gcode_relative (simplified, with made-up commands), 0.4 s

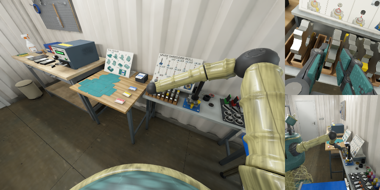R 854 -70 71, 73 -30 -61, -38 -93 0, 29. Base. Camera 134 9 614, 76 8 -64, 11 -99 0

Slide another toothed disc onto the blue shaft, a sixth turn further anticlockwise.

G91 G1 X16.4 Y-6.6 Z-13.5
